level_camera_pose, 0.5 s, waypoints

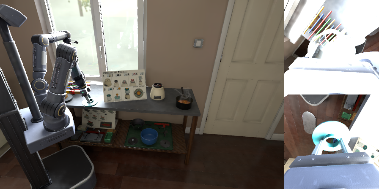R -426 662 1119, 25 97 6, -22 0 98, 55. L -711 444 1574, 0 100 0, 56 0 -83, 80. Base. Camera 811, 0 48 88, 100 0 0
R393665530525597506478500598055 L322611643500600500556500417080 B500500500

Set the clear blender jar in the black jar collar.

R393665530525597506478500598045 L322611643500600500556500417084 B490486505
